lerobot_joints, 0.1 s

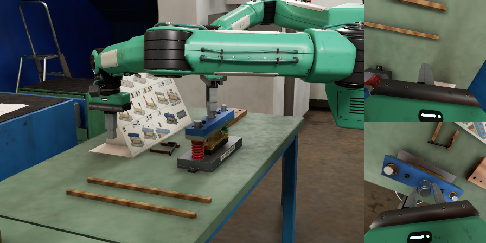R joints 102 19 -102 105 -82 79 -131, 512 0 165, 1 0 -100, 58 -82 0, 38. L joints 96 34 -105 74 -83 80 -52, 715 250 122, 0 0 -100, 100 0 0, 0. Torso joints 653. Base. Camera -46 1349 513, 42 -87 -26, -90 -43 -3
{"right_j1.pos": 102.3, "right_j2.pos": 19.0, "right_j3.pos": -102.2, "right_j4.pos": 105.1, "right_j5.pos": -81.5, "right_j6.pos": 79.0, "right_j7.pos": -131.3, "right_grip.pos": 35, "left_j1.pos": 95.8, "left_j2.pos": 34.2, "left_j3.pos": -104.7, "left_j4.pos": 73.8, "left_j5.pos": -82.6, "left_j6.pos": 80.3, "left_j7.pos": -51.8, "left_grip.pos": 0, "t1.pos": 652.9, "forward.pos": 0.0, "left.pos": 0.0, "turn_left.pos": 0.0}

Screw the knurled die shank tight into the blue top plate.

{"right_j1.pos": 102.1, "right_j2.pos": 19.1, "right_j3.pos": -101.8, "right_j4.pos": 105.4, "right_j5.pos": -82.2, "right_j6.pos": 79.3, "right_j7.pos": -137.4, "right_grip.pos": 35, "left_j1.pos": 95.8, "left_j2.pos": 34.2, "left_j3.pos": -104.7, "left_j4.pos": 73.9, "left_j5.pos": -82.6, "left_j6.pos": 80.4, "left_j7.pos": -51.8, "left_grip.pos": 0, "t1.pos": 652.9, "forward.pos": 0.0, "left.pos": 0.0, "turn_left.pos": 0.0}
